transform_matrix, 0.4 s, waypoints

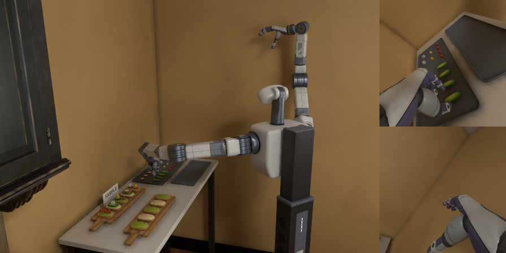R 375 -179 868, 58 37 -72, 63 36 69, 96, tips 15 -12 123, 21 106 124, 4 106 125, -13 107 122, -28 104 102. L 562 531 58, 0 0 -100, -75 66 1, 16, tips 15 -25 124, 16 -69 125, 6 -43 74, -10 -40 66, -21 -39 59. Base. Camera -1286 1208 871, 86 -44 -25, -45 -89 -2
right matrix: -0.519 0.628 0.580 0.375 0.855 0.361 0.373 -0.179 0.025 0.689 -0.724 0.868; gripper: 0.096; thumb: 0.015 -0.012 0.123; index: 0.021 0.106 0.124; middle: 0.004 0.106 0.125; ring: -0.013 0.107 0.122; little: -0.028 0.104 0.102
left matrix: -0.656 -0.755 -0.005 0.562 -0.755 0.656 0.003 0.531 0.001 0.005 -1.000 0.058; gripper: 0.016; thumb: 0.015 -0.025 0.124; index: 0.016 -0.069 0.125; middle: 0.006 -0.043 0.074; ring: -0.010 -0.040 0.066; little: -0.021 -0.039 0.059
base: 0.000 0.000 0.000

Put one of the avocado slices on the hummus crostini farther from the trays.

right matrix: -0.518 0.629 0.579 0.376 0.855 0.361 0.373 -0.179 0.026 0.688 -0.725 0.867
left matrix: -0.656 -0.754 0.001 0.564 -0.754 0.656 -0.003 0.530 0.001 -0.003 -1.000 0.046
